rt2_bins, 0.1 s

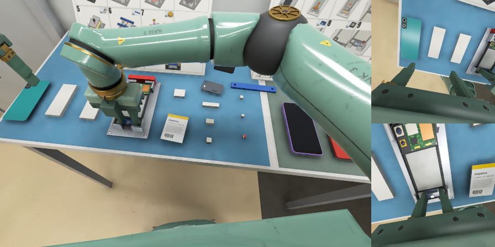R 440 120 860, -1 0 -100, -21 -98 1, 29. L 503 351 973, 0 0 -100, -21 -98 0, 86. Base. Camera 175 -7 1259, 51 -5 -86, -11 -99 0

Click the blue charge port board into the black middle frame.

0 128 128 127 128 128 127 152 128 128 128 128 128 128 55 128 128 128
